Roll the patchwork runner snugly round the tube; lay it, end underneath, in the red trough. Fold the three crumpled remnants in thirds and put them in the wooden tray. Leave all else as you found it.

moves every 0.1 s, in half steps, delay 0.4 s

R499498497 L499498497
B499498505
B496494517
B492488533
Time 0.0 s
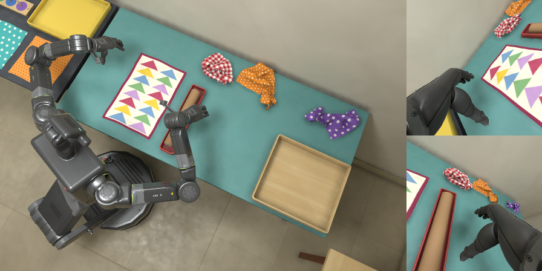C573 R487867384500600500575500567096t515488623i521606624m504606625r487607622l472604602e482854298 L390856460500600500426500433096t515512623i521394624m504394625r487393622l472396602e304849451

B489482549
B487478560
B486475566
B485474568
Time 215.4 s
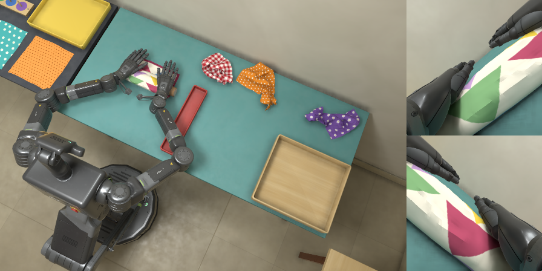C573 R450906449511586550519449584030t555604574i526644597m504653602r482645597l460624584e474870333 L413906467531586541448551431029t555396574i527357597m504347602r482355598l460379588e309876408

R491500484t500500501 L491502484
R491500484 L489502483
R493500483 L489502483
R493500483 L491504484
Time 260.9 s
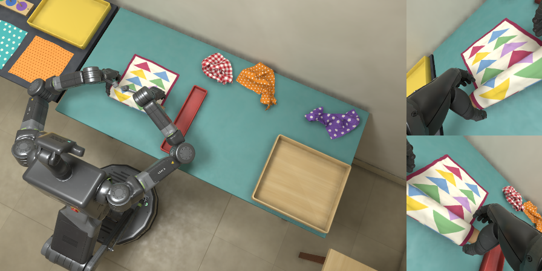C573 R436883409490597478539524589073t515503624i521591626m504591625r487591622l472593608e475859338 L386883431490597479461477411078t515500624i521408625m504405625r488405622l472405607e308860414

R500518500495500502500t500502500l500499500 L500518500495500502500m500502500r500501500
R500520500495500502500t500507500i500498500m500498500 L500520500496500503500t500501500
R501518498496500503500t500501500i500501500m499500500r500499500 L500520500496500503500i500501500r500501500
R501518498496500503500t500504500i500498500m500498500 L499518497496500503500
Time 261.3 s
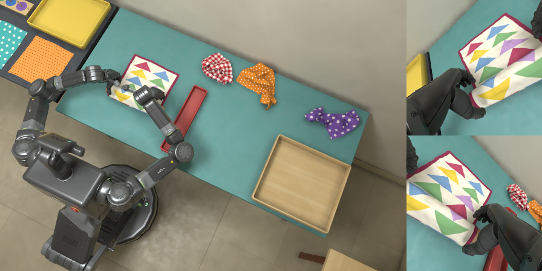C573 R436886409488596475539528588075t515502624i521591626m504592625r487592622l472593608e474861339 L386886431489596474462472412071t515495624i521410625m504408625r488408622l472407608e309861414

R499516497t500498500r500499500l500499501 L499514497t500497500i500503500m500501500r500502500
R499514497r500499500 L499512497t500499500i500501500
R499512497t500499500i500501500r500498500l500498501 L499512497500500500500t500498500i500502500r500502500l500501500
R499512497500500500500t500505500i500499500m500499500 L499512497i500501500m500502500
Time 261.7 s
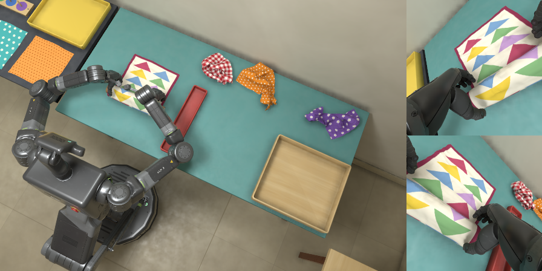C573 R436890410487595471538531587071t515506624i521591626m504591625r487591622l472592608e473863339 L386890432487595471462469413072t515497624i521410625m504409625r488409622l472408608e309863413

R498512499t500501500m500498500 L499512497t500498500i500502500m500501500l500501501
R498510499t500502500i500499500m500499500r500499500 L498510499t500499500i500500501m500502500l500501501
R499508497t500506500i500497500m500497500l500499500 L498508499r500501500
R499504497t500499500i500499500m500499500 L499506497
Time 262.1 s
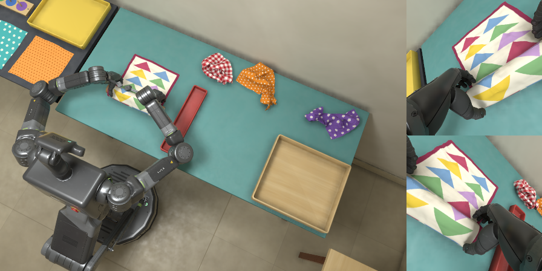C573 R436894409487595471538532587070t515505624i521590626m504589625r487589622l472591609e473864339 L386893431487595471462468413069t515495624i521412625m504410625r488411622l472409608e309864413

R499502497 Li500501499
hold
hold
hold
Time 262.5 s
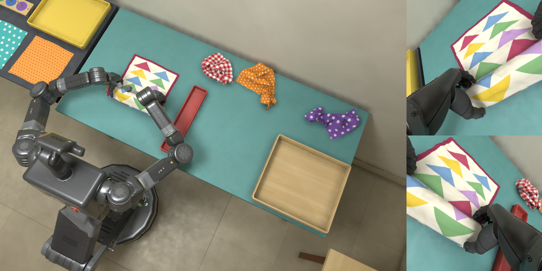C573 R435896409486595470538532587062t515510625i521587626m504587625r487588622l472589609e473866338 L386896431487595470462468413067t515494624i521412626m504412625r488412622l472411609e308865412

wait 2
Rt500505500i500496500m500494500r500494500l500493500 Lt500494500i500507500m500506500r500506500l500503500
Rt500511500i500490500m500489500r500489500l500487500 Lt500489500i500513500m500511500r500511500l500509500
Rt500511500i500489500m500488500r500488500l500488500 Lt500488500i500513500m500512500r500512500l500508499
Rt500510500i500489500m500488500r500488500l500494500 Lt500489500i500511500m500512500r500512500l500506498
Rt500502500i500494500m500494500r500495500l500494500 Lt500498500i500505500m500505500r500505500l500507499
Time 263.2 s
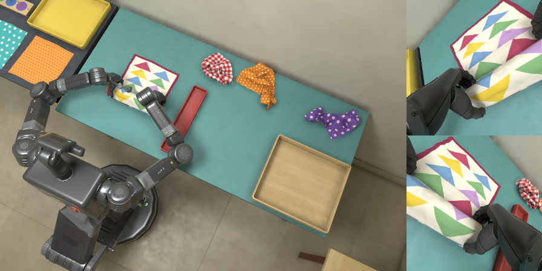C573 R435896409486595471538532587066t515507625i521587626m504587625r487588622l472589609e473866338 L386896431487595471462468413066t515494624i521413625m504413625r488412622l473411609e308866412

Rt500499499i500493499m500499499r500495500 Lt500501500i500505500m500506500r500505500l500505500
Rt500502499i500497499m500497499r500494500l500496500 Lt500496499i500502499m500502499r500505500l500505500
Rt500509499i500495499m500496499 Lt500489499i500504499m500502499l500503500
Rt501515499i500494499m500496499 Lt501483499i499506499m500503499
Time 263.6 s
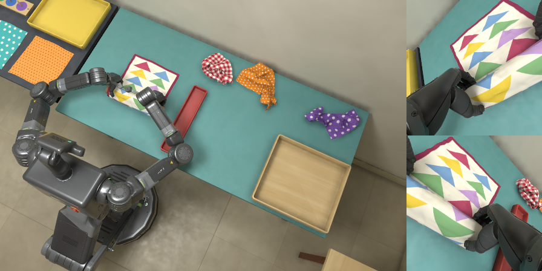C573 R435896409486595471538532587050t515512625i521576626m504576626r487575622l472576609e473866338 L386896431487595471462468413048t515488625i521425626m504424626r488425622l473422609e308866412

Rt501517499i500493499m500496499r500495499l500499500 Lt501483498r500504499
Rr501496499 Lm500504499l500501500
Ri499492499m500495499l500499500 Lt501483498i500507499m500505499l500502500
Lr500504499
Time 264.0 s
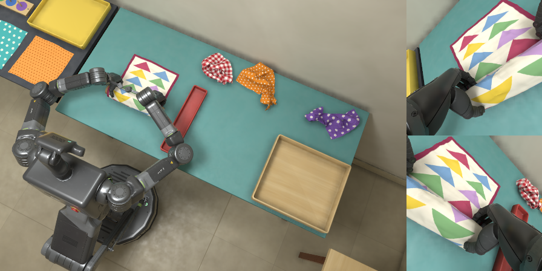C573 R435896409486595471538532587049t515509624i521573625m504574625r487572623l472571609e473866338 L386896431487595471462468413048t515490624i521427625m504426625r488427623l473428609e308866412

Rl500499500
hold
Li500508499
hold
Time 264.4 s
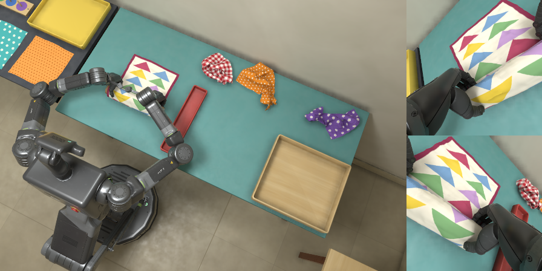C573 R435896409486595470538532587049t515509624i521573625m504574625r488573622l472570609e473866338 L386896431487595471462468413048t515489624i521427625m504426626r488427622l473430609e308866412

hold
hold
hold
hold
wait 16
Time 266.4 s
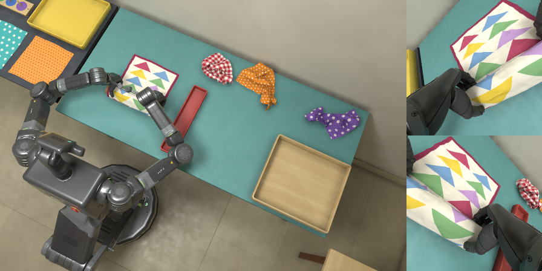C573 R435896409486595470538533587049t515509624i520572626m504574625r488572622l472569609e473866338 L386896431487595471462468413047t515489624i521427625m504426626r487427622l473431609e308866412

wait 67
R499496497 L498496499
R499494497497500501500 L499494497497500501500
R498492495 L499492497r500503499
R498490495497502501500 L499490497496500503500
R497490494496502503500 L497490496496500503500
R497490494495502502500e500488504 L498490495495502502500
R498494492495500502500t500518498 L497494494495502502500m500505499
R498496492495502502500 L497494494494500503500
R497498489494502503500 L498496492494500503500
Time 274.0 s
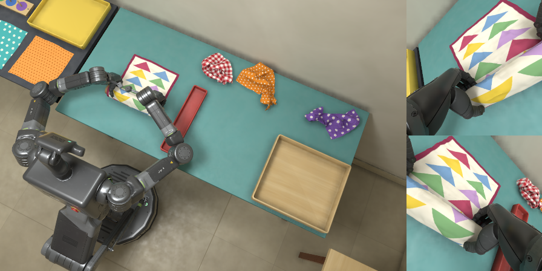C573 R435895409486594469538534586049t515509625i520573626m504574625r488572622l472569609e473865338 L386895431486594469462466414047t515489624i521427625m504426626r487427622l473431609e309865413

R497496489494502503500l501499500 L498496492494500503500t500483498
R496496491494500503500 L497498494494502503500e503490504
R496498491495500502500e504488502 L497498494494502503500
R496498491494502503500e504484500 L497498494494500503500e500482504
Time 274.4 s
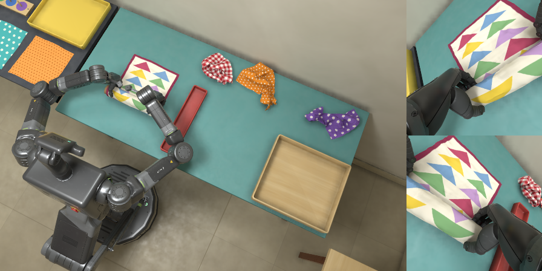C573 R434894407484593466538538584049t515509624i520573626m504574625r488572622l472569609e473864339 L385894430484593465462462416047t515489624i521427626m504426626r487427622l473431609e309865413

R497498489494502503500e504482500 L496498491494500503500l500501500e500482504
R496498491494502503500e504486502 L496496491494500503500
R496498491495502502500e504486502 L498498492494502503500
R496498491494502503500e504486502 L497498494494502503500
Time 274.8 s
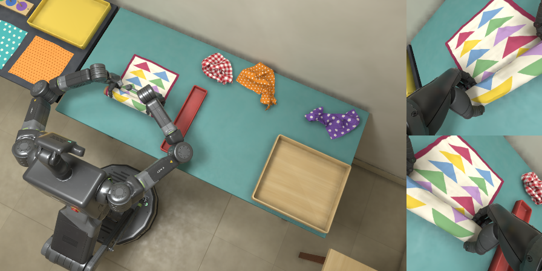C573 R434894406482591462538542582049t515509624i520573626m504574626r488572622l473568609e473863339 L385894429482590461462457418047t515489624i521427626m504426626r487427622l473431609e310863413

R498498492494502503500e504486502 Le501488503
R498500495 L498500495496500503500
R499502497 L499502497e498484504
R501504498 L500504500e499490502
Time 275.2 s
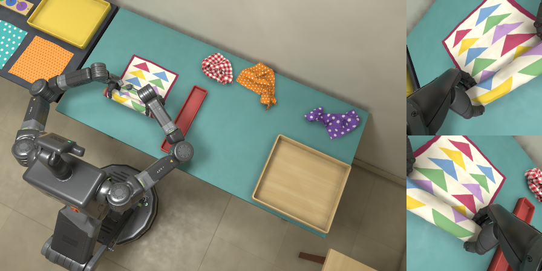C573 R433894404479588458538547580049t515509624i520573626m504574626r488573622l473568609e474860339 L384894427480588458462453420047t515489624i521427626m504426626r487427622l472431609e310861414

R500506500i500492498 L501504503
R502504501 L501506503
R501504503m500494499 L499506502503500499500
R501502503503500499500 L499502502
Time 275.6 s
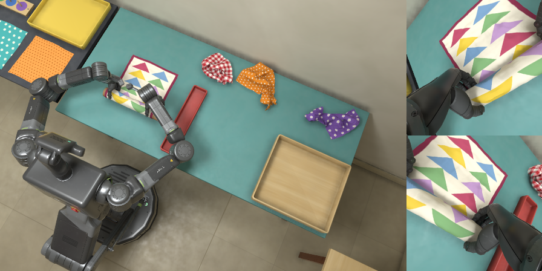C573 R433895403478587456538550578049t515509624i520573626m504574626r488573622l473568609e474859339 L384895426478587455463450422047t515489624i521427626m504426626r487427622l472431609e310859414

L500500500
hold
Lt501483498
R499498497
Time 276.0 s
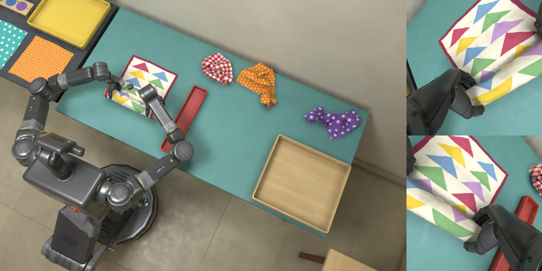C573 R433896404478587456538550578049t515509624i520572625m504573626r488572622l473568609e474859339 L384896427478587456463451422047t515489624i521427626m504426626r487427622l472431609e310859414

hold
hold
R498498499501500498500 L498498499
R498500499 L498500499503500499500
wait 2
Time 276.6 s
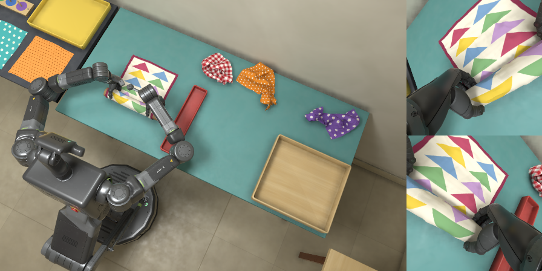C573 R433897404478587456538549579049t515509624i520572625m504573626r488572622l473568609e474859339 L385896428478587456462451421047t515489624i521427626m504426626r487427622l472431609e310859414

hold
L499498497
R499496497503500499500r500497499 L499498497501500498500r500502499
Rt501515499i500495499m500497499r500499499l500503500 L497496496t500486499i500505499m500503499r500500499l500497500
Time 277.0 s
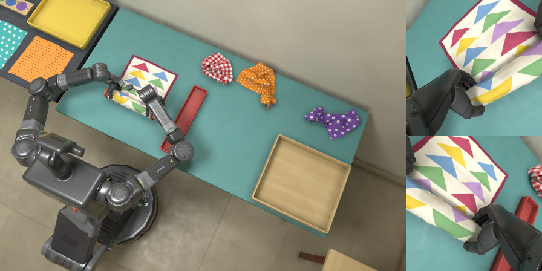C573 R433897404479588457538548579049t515509624i520572625m504573626r488572622l473568609e474859339 L384897428479588457462452421047t515489624i521427626m504426626r487427622l472431609e309859414

R498494495503502499500t500510500i500502500m500502500r500504499l500509500 L498496495t500491500i500499500m500499500r500496500l500492500
R498494495504502497500t500502500i501510500m500510500r500511500l500514500 L498494495503502499500t499500500i500490500m500491500r500489500l501487500
R499492493t500505500i501506500m500505500r500507500l500509500 L498494495504502497500t500496500i500495500m500496500r500495500l500491500
R499492493510500494500t500498500i500509500m500508499r500509500l500510500 L497494494510500494500t500503499i500491499m500492499r500493500l500490500
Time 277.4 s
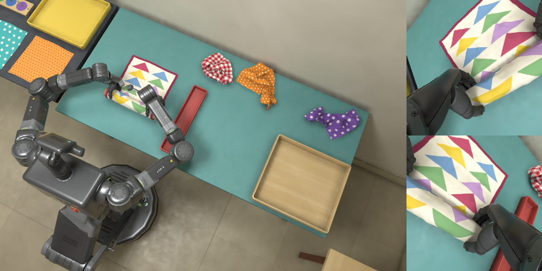C573 R433897404479588458538547579049t515509624i520572625m504573626r488572622l473568609e474859339 L384897428479588457462452421047t515489624i521427626m504426626r487427622l472431609e309859414

R497490494518500492500t500499500i500502500m500502499r500502500l500504500 L497490494516500491500t500501500i500498500m500498500r500499500l500496500
R495486493522500489500t500493500i500506500m500506500r500506500l500507500 L496486491523500487500t500507500i500494500m500494500r500493500l500493500
R496482491524500488500t500498500i500501500m500501500r500501500l500501500 L496482491525500486500t500502500i500499500m500499500r500498500l500499500
R496478491525500486500t500494500i500506500m500506500r500506500l501503500 L496478491525500486500t500507500i500494500m500494500r500493500l501498500
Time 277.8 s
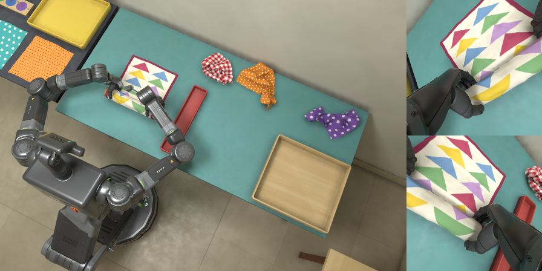C573 R433896403480589460539545580052t515513625i521580625m504580626r488581622l473581609e475859338 L384896427480589459461454420051t515487625i521420626m504420626r487419621l473419609e308859414

R496474491525500486500t500498500i500503500m500503500r500503500l500502500 L496474491525500486500t500502500i500498500m500498500r500498500l500499500
R496472491524500488500t500494500i500506500m500506500r500506500l500504499 L496472491524500488500t500506500i500494500m500494500r500494500l499492497
R496470491526500489500t500497500i500502500m500502500r500502500 L496470491524500488500t500502500i500498500m500498500r500498500l499495498
R492474489526498489500t500495500i500504500m500504500r500504500l500504498 L498472487524502488500t500505500i500496500m500495500r500495500l500494498
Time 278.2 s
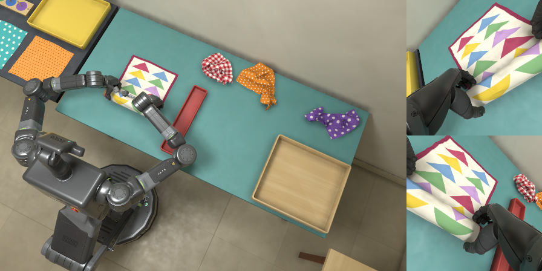C573 R432894402487596474542529586062t515508625i521585625m504585625r488586622l472588609e477859335 L384894426487596474458471414061t515491624i521415625m504415626r487414622l473413610e303860414

R490478488524496488500m500503500r500503500 L498478483525502486500t500503500m500497500r500498500l500495498
R485484485524492490500t500495500i500505500m500505500r500505500l500505498 L500486479524506485500t500505500i500495500m500495500r500495500l499493497
R483488486524490490500t500497500i500503500e511500483 L501490478523508487500t500503500i500497500m500497500r500498500l499497499e478502495
R483494486525490491500t500495500i500505500m500505500r500505500l499507497e509502482 L499492477521510486500t500505500i500495500m500495500r500495500l499494498
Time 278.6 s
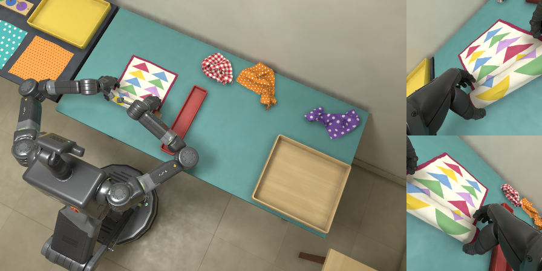C573 R432889402495600492544510589072t515503625i521590625m504590625r488591622l473592608e480859332 L383888425496599491456490411071t515496624i521410626m504410626r487409622l473410609e299859413

R481494485525488491500t500497500 L500494475521510486500t500503500i500497500m500497500
R479496484524488493500t500496500i500505500m500505500r500505500l500504498 L500496475521510486500t500505500i499495500m500495500r500495500l500495497
R481496485523488492500t500497500 L502496476523510487500t500503500i499497500l500496498
R483496486524488490500t500496499i500504499m500504500r500504500l500503498 L502496476523510487500t500504499i500496499m500495499r500495500l500494497
